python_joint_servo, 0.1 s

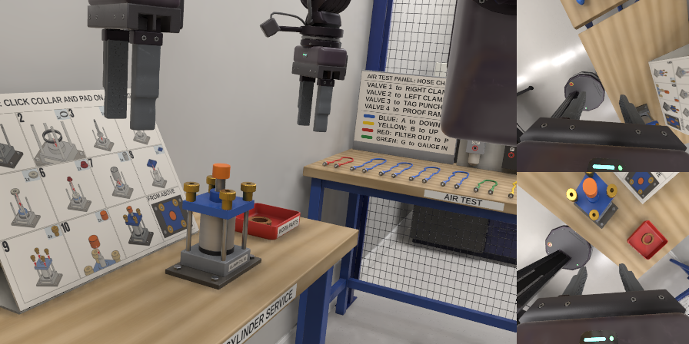R joints 128 48 -119 127 -74 19 120, 385 -183 247, 1 1 -100, 72 -69 0, 60. L joints 147 61 -132 127 -83 25 29, 378 276 292, 0 0 -100, 88 -48 0, 62. Torso joints 786. Base. Camera 27 678 358, 45 -87 -21, -88 -48 8
right.servo_j([2.232, 0.834, -2.084, 2.225, -1.300, 0.331, 2.090])
right.gripper.move(0.060)
left.servo_j([2.558, 1.066, -2.306, 2.216, -1.453, 0.439, 0.504])
left.gripper.move(0.062)
torso.move(0.786)
base.move(0.000, 0.000, 0.000)

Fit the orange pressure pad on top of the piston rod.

right.servo_j([2.287, 0.875, -2.122, 2.260, -1.307, 0.351, 2.073])
left.servo_j([2.559, 1.064, -2.305, 2.213, -1.455, 0.440, 0.503])
torso.move(0.785)
